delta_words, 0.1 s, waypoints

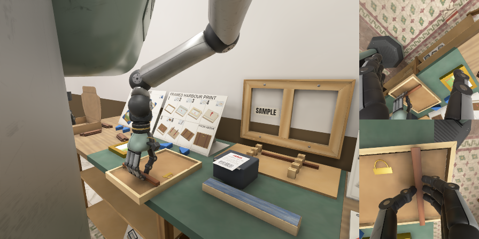R -134 326 573, -2 100 -5, -69 -5 -72, 10, tips 0 -14 143, 23 14 146, 0 13 146, -23 14 146. L -430 177 627, -2 100 1, -3 -1 100, 126, tips 0 84 140, 23 -82 142, 0 -83 142, -23 -82 142. Base. Camera 368, -1 24 97, 100 2 0

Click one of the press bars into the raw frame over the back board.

R down 7 close 10t500526486i500484493m500484493r500485494 L near 1 tipaway 0t500499500i500501500m500500500r500500500 B500500500
